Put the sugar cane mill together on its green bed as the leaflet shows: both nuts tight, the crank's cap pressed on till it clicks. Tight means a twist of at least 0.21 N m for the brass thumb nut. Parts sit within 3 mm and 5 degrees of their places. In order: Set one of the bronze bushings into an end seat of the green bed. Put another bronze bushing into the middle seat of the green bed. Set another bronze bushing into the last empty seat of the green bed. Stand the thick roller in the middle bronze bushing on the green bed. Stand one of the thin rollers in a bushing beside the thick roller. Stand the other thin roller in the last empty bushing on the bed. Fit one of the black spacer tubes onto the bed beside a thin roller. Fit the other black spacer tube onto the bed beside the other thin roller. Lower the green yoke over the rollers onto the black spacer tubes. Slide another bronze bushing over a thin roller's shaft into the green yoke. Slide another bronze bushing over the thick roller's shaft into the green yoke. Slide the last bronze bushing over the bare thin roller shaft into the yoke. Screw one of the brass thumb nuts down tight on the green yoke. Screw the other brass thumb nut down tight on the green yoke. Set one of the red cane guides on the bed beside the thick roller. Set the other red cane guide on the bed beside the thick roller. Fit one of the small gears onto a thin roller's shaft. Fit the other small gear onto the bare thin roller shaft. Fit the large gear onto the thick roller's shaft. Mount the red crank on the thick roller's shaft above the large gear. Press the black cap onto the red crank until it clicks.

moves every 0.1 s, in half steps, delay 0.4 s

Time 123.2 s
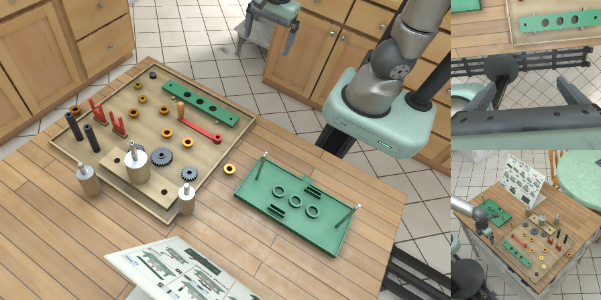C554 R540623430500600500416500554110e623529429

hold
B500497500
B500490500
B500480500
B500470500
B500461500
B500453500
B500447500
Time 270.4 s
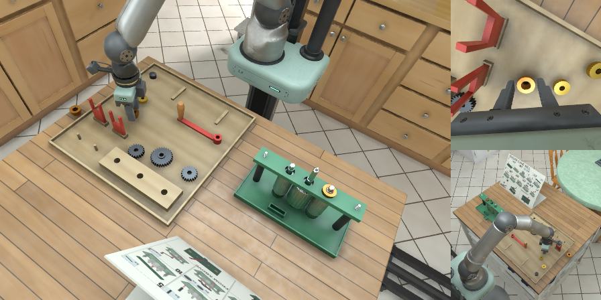C554 R448676405500600500504500600030e500552442

R507472495
R518442489
R539424479
R553422470
R560420465
R562420466
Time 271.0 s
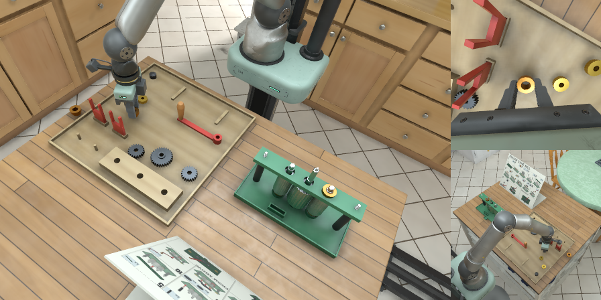C554 R449671405499600500504500600030e501551442

R562420466
R562422464
R562422464
R562422464
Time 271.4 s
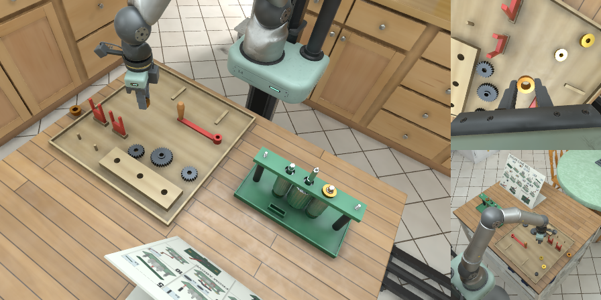C554 R461654398499600500504500600030e514542446

R567428462
R571438459
R581462453
R590486449
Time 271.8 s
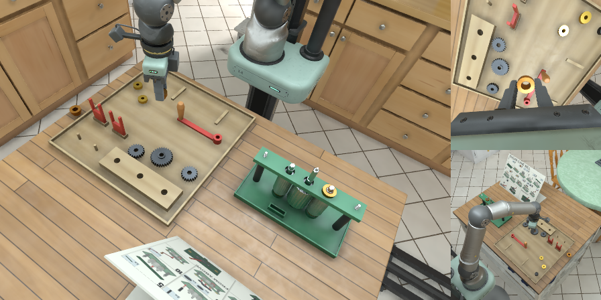C554 R475636390499600500504500600030e525536451

R592498447
R592500447
R592500447
R592500447
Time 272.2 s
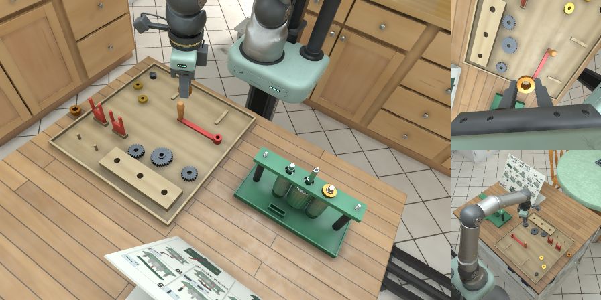C554 R492625380499600500504500600030e533534454

R592500447
R592500447
R594500448
R594500448
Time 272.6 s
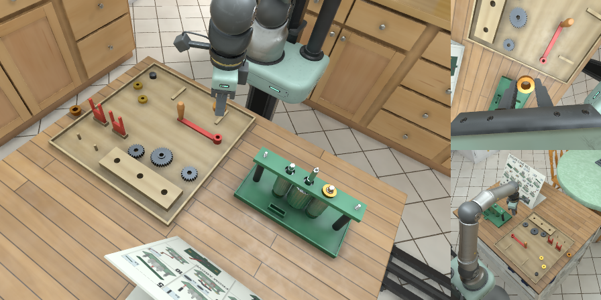C554 R512625369499600500504500600030e537534450

R592500447
R592500447
R592500447
R590502449
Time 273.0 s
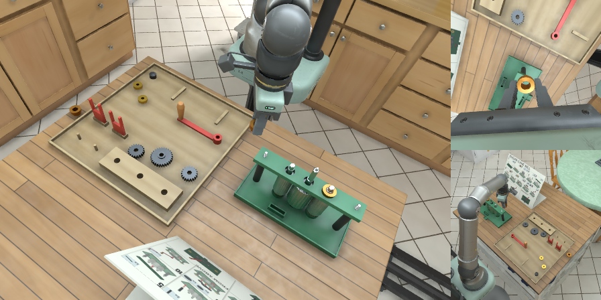C554 R533625357499600500504500600030e541537443

R578508457
R562514466
R535524478
R512530492
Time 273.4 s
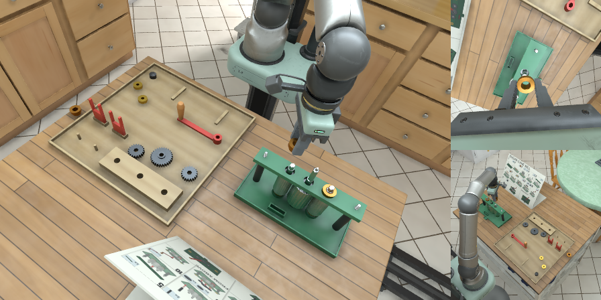C554 R553625345499600500504500600030e546541433

R500518498
R500506500
hold
hold
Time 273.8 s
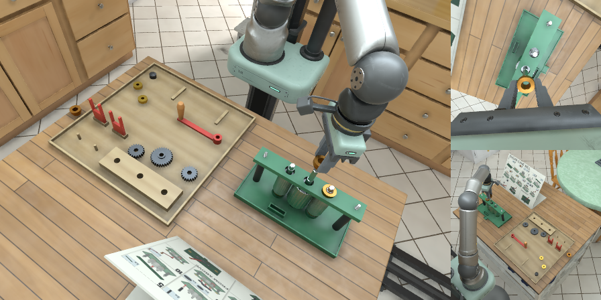C554 R564630339499600500504500600030e551547425

hold
R500502502
R500506502
R498510500
R498510500
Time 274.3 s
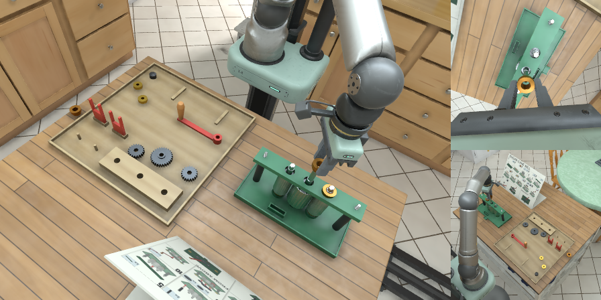C554 R564631339500600500504500600030e551547425

R500510500
R500510500
R500512500
R500510500
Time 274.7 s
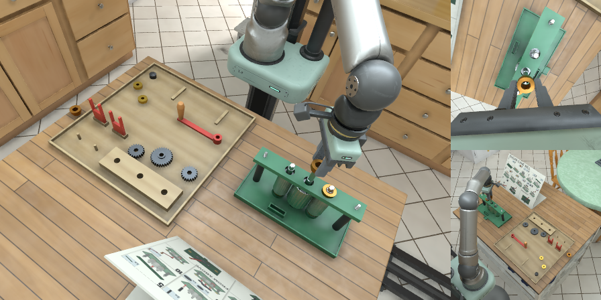C554 R564633339500600500504500600030e551547424

R500510500
R500510500
R500510500
R500510500
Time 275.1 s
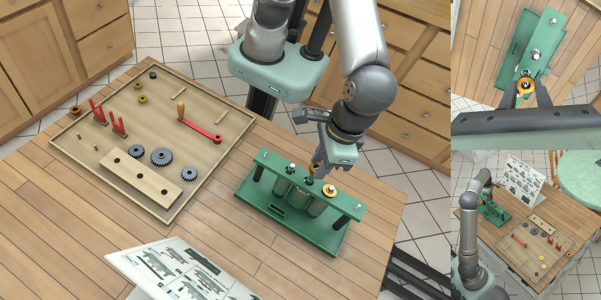C554 R564635339500600500504500600030e551548424

R500510500
R500510500
R500510500
R500510500
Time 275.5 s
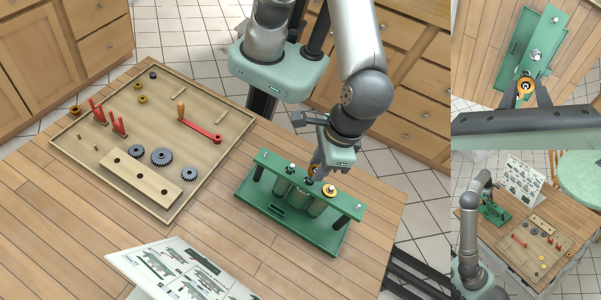C554 R564638339500600500504500600030e551548423

R500510500
R500510500
R500512500
R500512500
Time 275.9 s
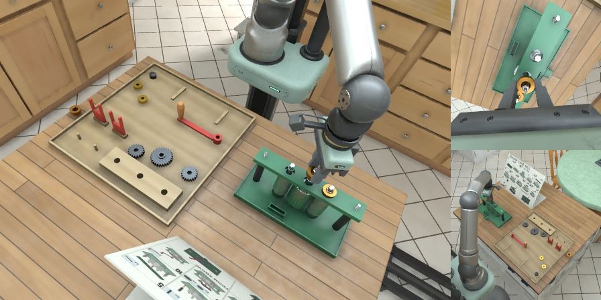C554 R564640339500600500504500600030e551549422

R500510500e493502496
R500510502
R498510500
R500510500
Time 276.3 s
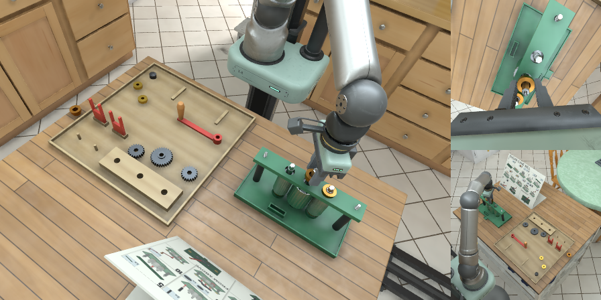C554 R564643339500600500504500600030e551549422

R500510500
R500510500
R498510500
R498510500
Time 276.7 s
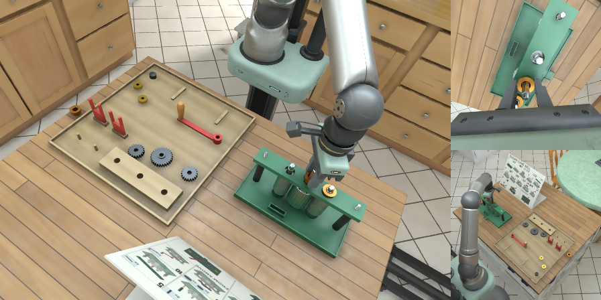C554 R564645339500600500504500600030e550550421

hold
hold
R500502502500500500513
hold
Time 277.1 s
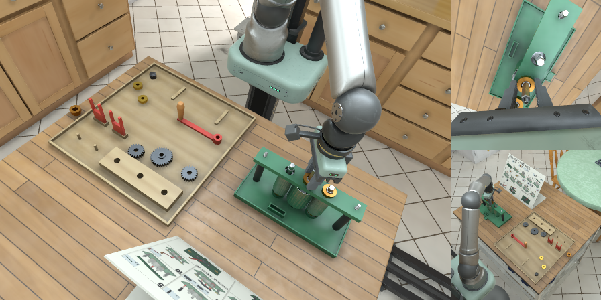C554 R564647339500600500504500600030e551551420

R500502500
hold
hold
hold
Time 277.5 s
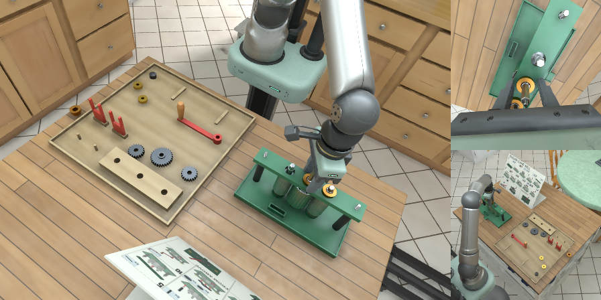C554 R564648339500600500504500600043e551551420

R500468500
R493438503
R462438517
R429458529
R409478537
R402492541
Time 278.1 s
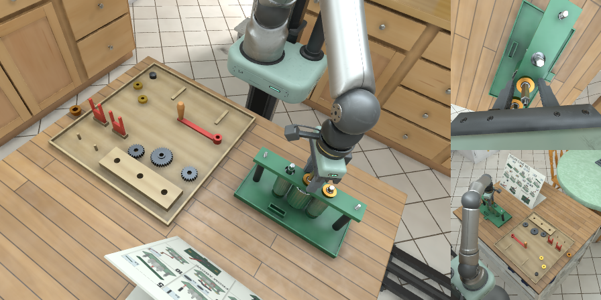C554 R564645339500600500504500600043e551550421

R398498543
R398500543
R398500543
R398500541
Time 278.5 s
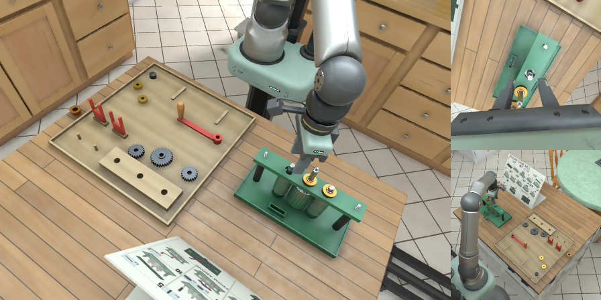C554 R551635344500600500504501600043e546544429

R398500541
R400500543
R398500543
R398500541
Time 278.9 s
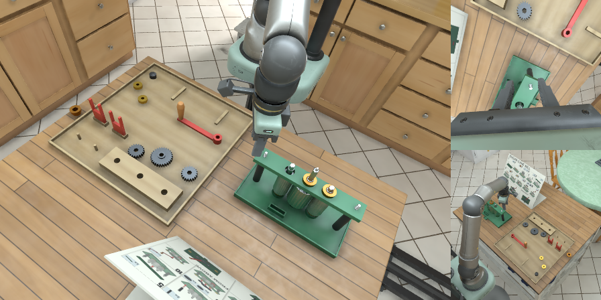C554 R528635354500600500504500600043e539540436

R400500543
R398500543
R398500543
R398500541
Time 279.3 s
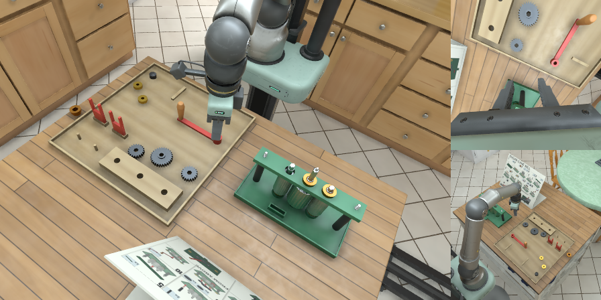C554 R506635363500600500504500600043e532539441

R400500541
R398500541
R398500543e454514507
R398502543e450518506
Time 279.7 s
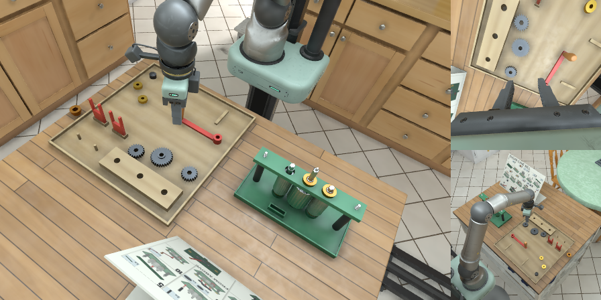C554 R483635373500600500504500600043e525539444

R400506543
R402516539
R407536538
R413556536
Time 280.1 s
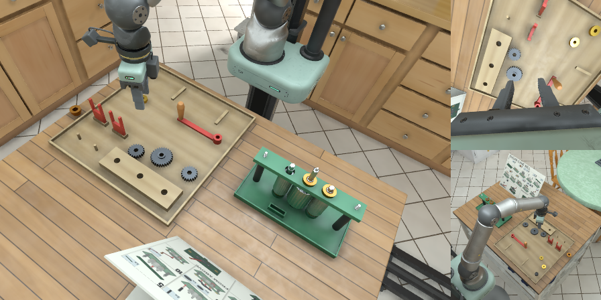C554 R461635382500600500504500600043e516542445

R418564534
R418564534
R416562534
R418562532
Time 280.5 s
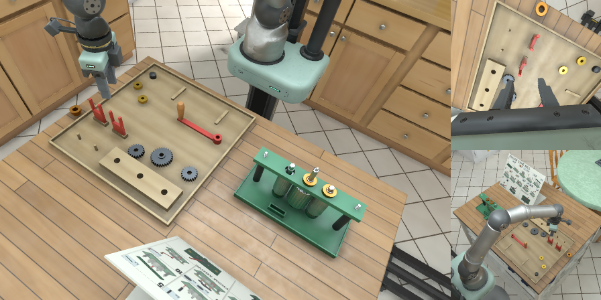C554 R439639391500600500504500600043e504548444

R422562531
R431560529
R453554519
R475544511
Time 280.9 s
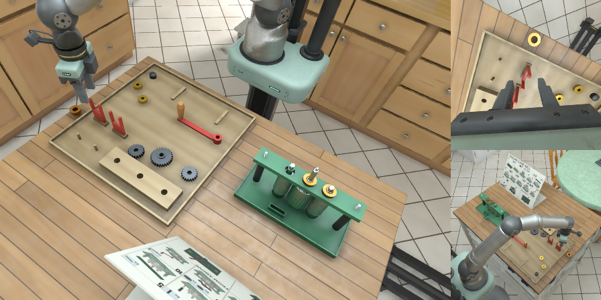C554 R420653399500600500504500600043e491559443

R491524504
R496506501
hold
hold
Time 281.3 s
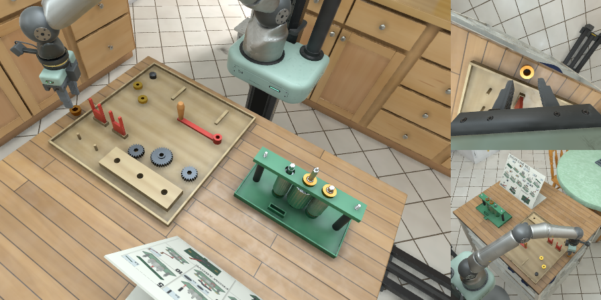C554 R406667405500600500504500600043e479571443

R502520500
R502538500
R502538500
R502526500
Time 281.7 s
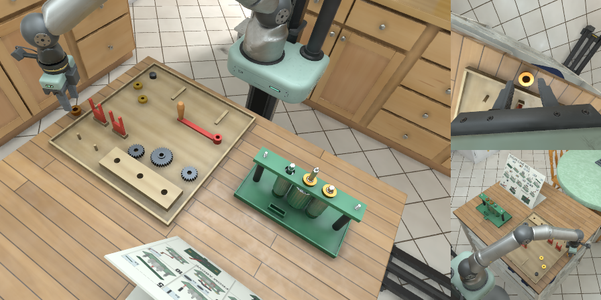C554 R404670405500600500504500600043e478573443

R500512500
hold
R500500500
hold
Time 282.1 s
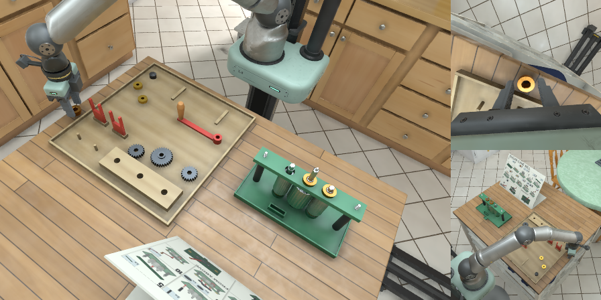C554 R405676405500600500504500600043e477576442

R500500500500500500460
R500500500500500500460
R500500500500500500466
hold
hold
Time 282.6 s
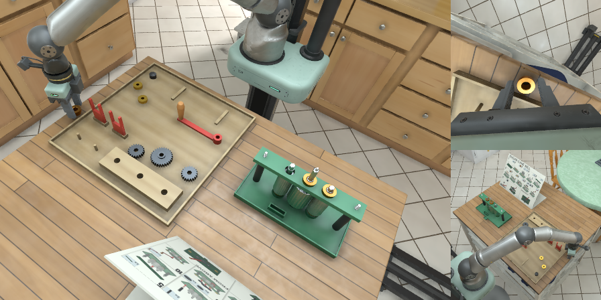C554 R405677405500600500504500600043e477576442

hold
R504468499
R509434496
R518410493
R524400491
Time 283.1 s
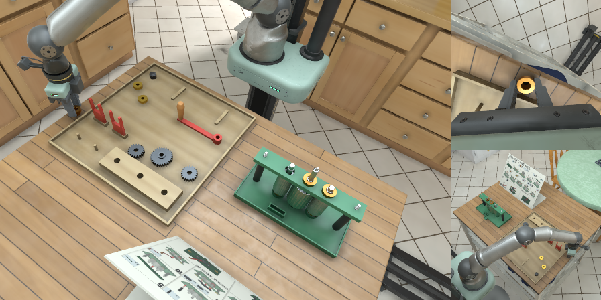C554 R405677405500600500504500600030e477576442

R529394487
R533396486
R540404484
R553414480
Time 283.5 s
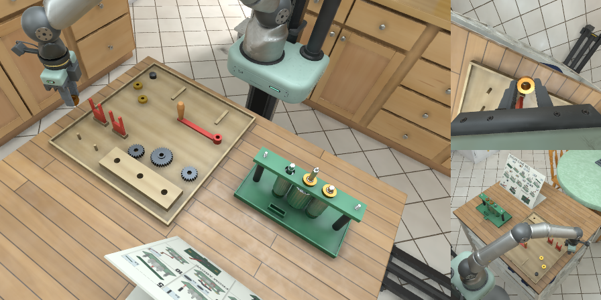C554 R407665405499600500504500600030e481570443

R575448470
R593482462e554458505
R602498457
R602500459
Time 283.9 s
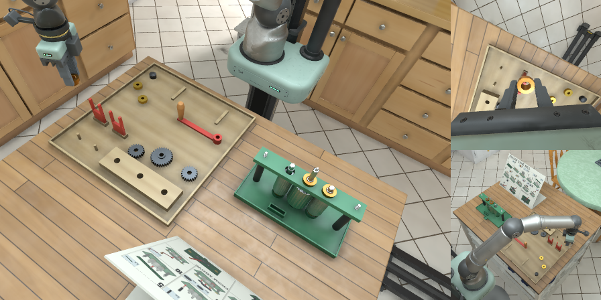C554 R416640401499600500504500600030e490558445

R602500459
R602500459
R602500459
R602500459
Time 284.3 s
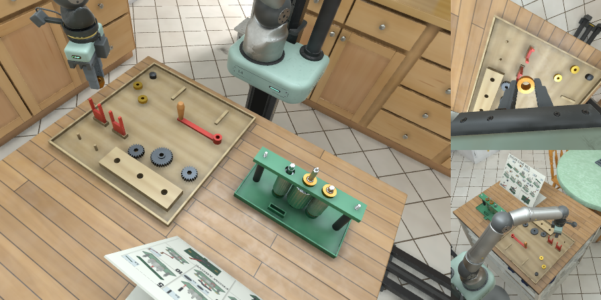C554 R436636393499600500504500600030e503549446

R602498459
R602498459
R602500457
R602500457
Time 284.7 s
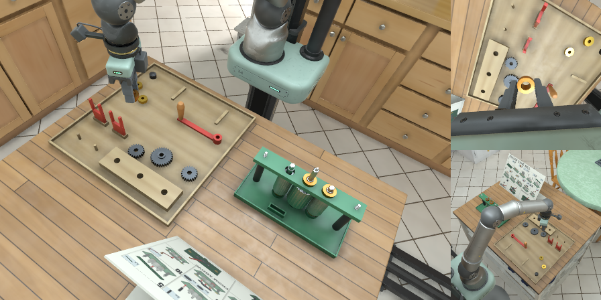C554 R456636385499600500504500600030e514543445

R602500459
R602500459
R602500459
R602500459
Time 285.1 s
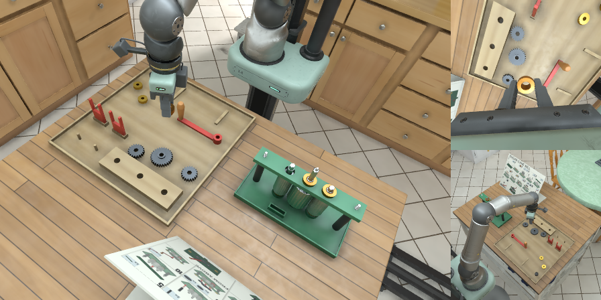C554 R482636374499600500504500600030e524539445

R602500457
R602500457
R600500459
R602500459
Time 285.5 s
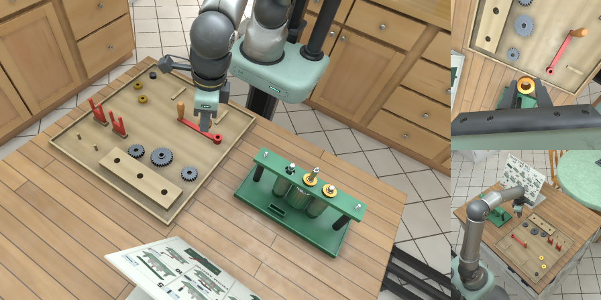C554 R504636365499600500504500600030e531538443

R602500459
R600500461
R587500464
R573502470
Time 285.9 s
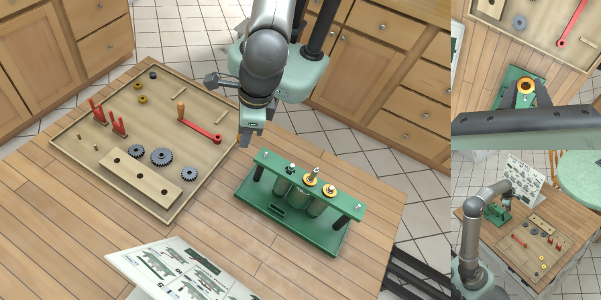C554 R527636356500600500504500600030e538539438

R551508480
R531512488e503510484
R514508493
hold
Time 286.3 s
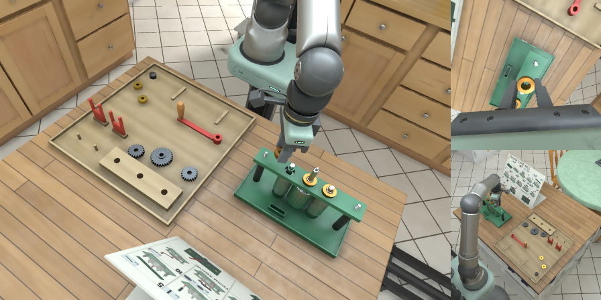C554 R548636348500600500504500600030e544542432

hold
hold
R500502502
R502504502
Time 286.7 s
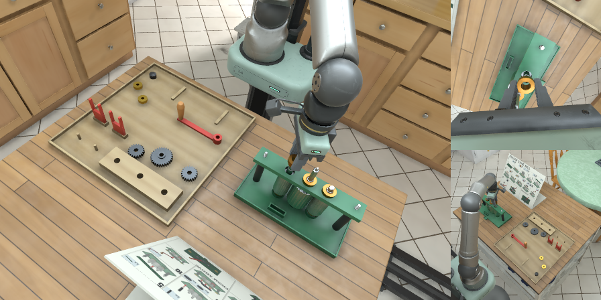C554 R554638345500600500504500600030e546544428

R502506502
R500508502
R498508500
R500510500
R500510500
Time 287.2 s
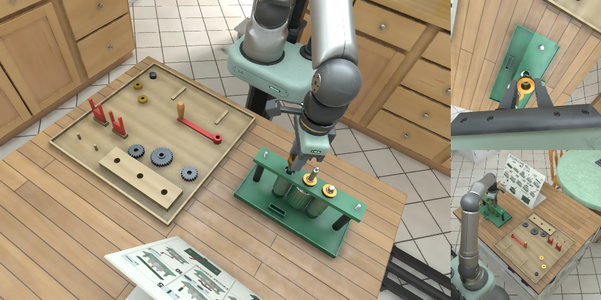C554 R554638345500600500504500600030e546544428

R500510500
R500510500
R500510500
R500510500
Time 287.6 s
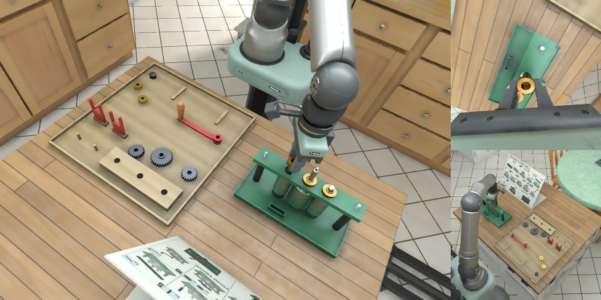C554 R554640346500600500504500600030e546545428

R500510500
R500510500
R500508500
R500508500
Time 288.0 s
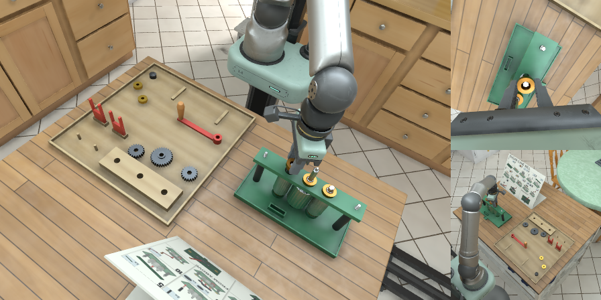C554 R554643345500600500504500600030e546545427

R500510500
R500510500
R500510500
R500506500
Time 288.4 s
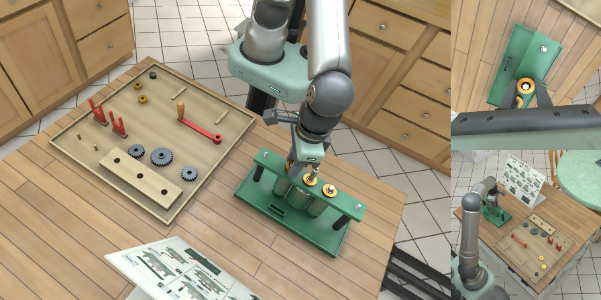C554 R554645345500600500504500600030e546546426

R500502500
hold
hold
R500502500500500500511
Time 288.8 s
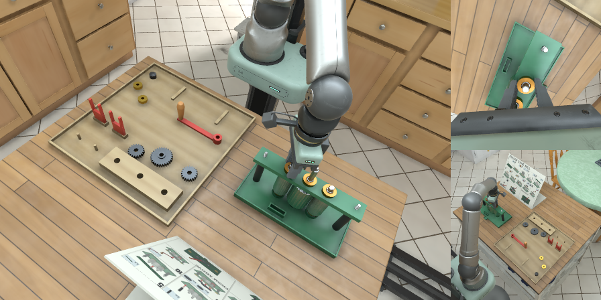C554 R554647345500600500504500600030e546547425

hold
hold
hold
hold
hold
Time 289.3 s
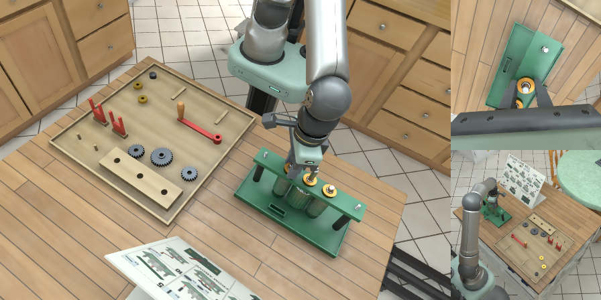C554 R554648346500600500504500600041e546547425

R495470505
R483446513500494500500
R457454532500474500500
R431478549500454500500
R418492561502446500500
R416498565502444500500
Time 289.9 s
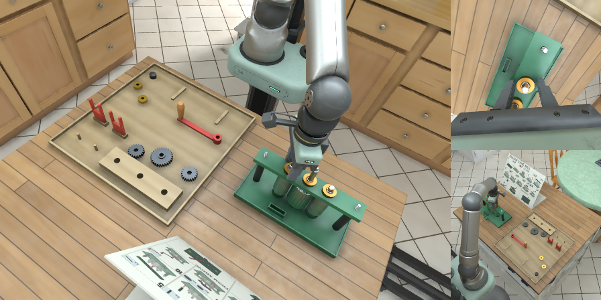C554 R553645346500600500504500600041e546546427

R414500564500444500500
R414500564500444500500
R416500565502444500500
R414500562502444500500
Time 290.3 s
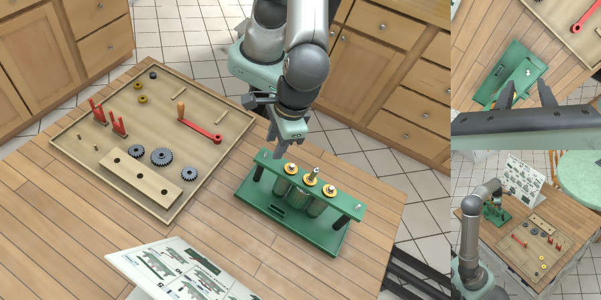C554 R540639356500600500475500597041e541540437

R414500564502446500500
R414502564502446500500
R414506562500444500500
R414514562500444500500
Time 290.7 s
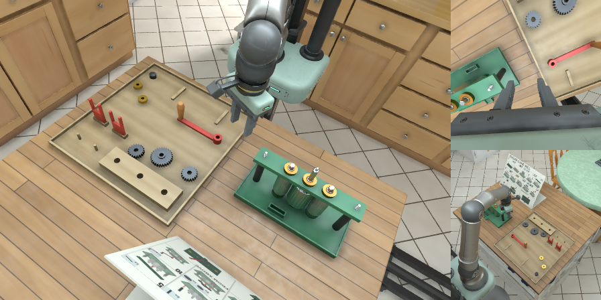C554 R521639370500600500437500577041e535536448

R418528561500448500500
R421538560502450500500
R421544560502450502500
R421544558500450502500
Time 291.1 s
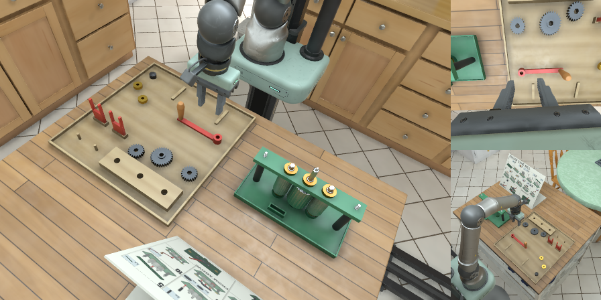C554 R502639384500600500410500544041e531534456

R423544558500448500500
R421542558500448500500e444516513
R421544560500450502500
R421544558500450502500
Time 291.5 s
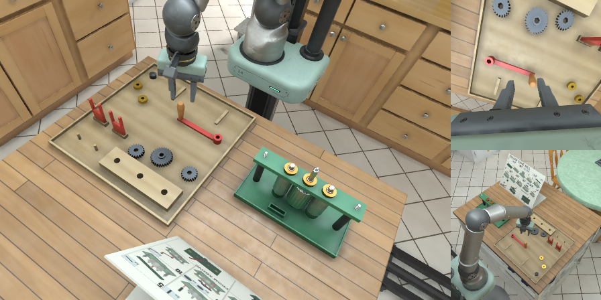C554 R484647398500600500400500507041e525535458

R428544553500452500500
R437542549500458500500
R454540534500470502500
R476536518502486502500
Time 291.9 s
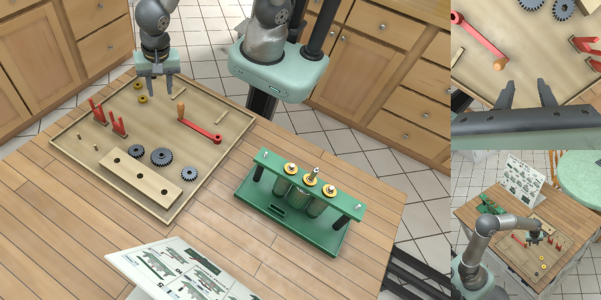C554 R466657411500600500405500468041e513538460

R491522506502496500500
R498508502500498500500
hold
hold
